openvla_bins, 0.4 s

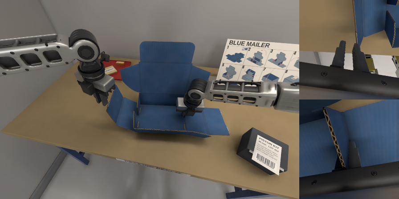R 173 76 606, 1 54 84, 100 5 -4, 3. L -178 5 453, -9 65 75, 90 37 -21, 16. Base. Head 0 49. Camera 521, 0 -66 -75

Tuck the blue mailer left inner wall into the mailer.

128 128 128 128 128 128 8 97 167 157 126 173 153 38 128 128 128 128 128
